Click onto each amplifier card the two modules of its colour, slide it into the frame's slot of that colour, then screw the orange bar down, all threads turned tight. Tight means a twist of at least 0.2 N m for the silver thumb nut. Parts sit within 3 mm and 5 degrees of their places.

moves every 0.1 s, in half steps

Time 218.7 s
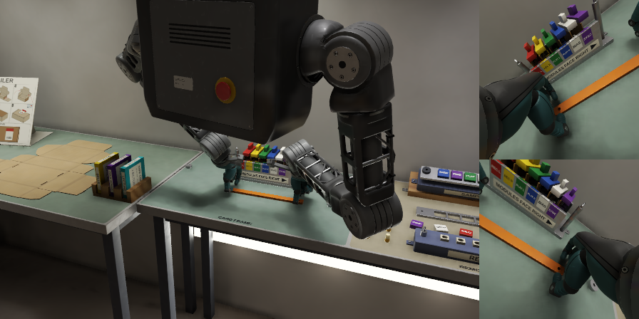C522 R545658559500600499535501594018t517523607i517570608m506543574r490540566e566604450 L492657580499600499465499406019t517477606i517430608m506456574r490460566e420552589

R500528500i500494500 L500528500i500505500
R498514501t500502500i500495500 L499514503t500497500i500505500
Rt500502500i501495500 Li500505500
R498504497t500503500i500495500 Lt500497500i500505500
Rt501504500i501495500 Lt501497500i501505500
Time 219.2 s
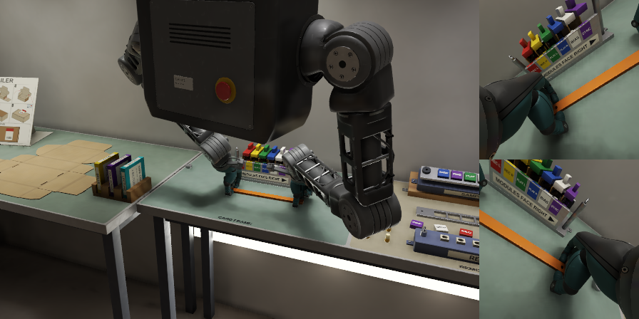C522 R545660560500600500535500594011t517527606i518562607m506543574r490540566e566604450 L492660580500600499465499406012t517473606i518437607m506456574r490460566e421554589

Rt501504500i501496500 Lt501496500i501504501
Rt501504500i501496501 Lt500496500i500504501
Rt500501499i500498499m500500499r500500499 Lt500501500i499500500
Rt500505497i500495497m500500497r500500497 Lt500497498i500504498m500500499r500500499
Rt500510496i501491495 Lt501492496i502507496m500500497r500500497
Rt501509496m500500497r500500497 Lt501490496i502509495
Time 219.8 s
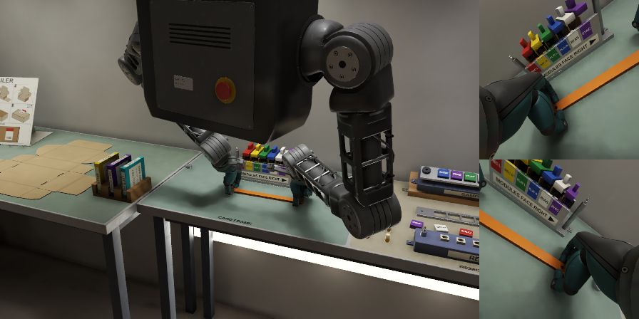C522 R545660559500600500535500594007t517530606i518561607m506544572r490540564e566604450 L492660580500600499465499406007t518470606i518439607m506456573r490460565e421554589

Ri502490495m500500497r500500497 Li502510495m500500497r500500497
R501500497m500500497r500500497 L501498497t500490496i501512495m500500497r500500497
R501494497m500500497r500500497 L501492497m500500497
R501480502 L501478502i502512494m500500497r500500497
R501462509i502489494m500500497r500501497 L501462509
